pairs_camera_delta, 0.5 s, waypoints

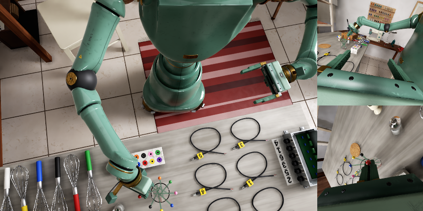R -53 314 751, 25 70 67, -84 -19 51, 4. L 337 -71 777, -95 32 -3, -32 -93 21, 110. Camera 956, 2 -26 -97

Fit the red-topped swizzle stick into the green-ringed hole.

R: position x=+0 y=-33 z=-85 rotation rx=-2.3 ry=-8.3 rz=-1.6 grip=-4 | L: position x=+0 y=+0 z=+0 rotation rx=+0.0 ry=+0.0 rz=+0.0
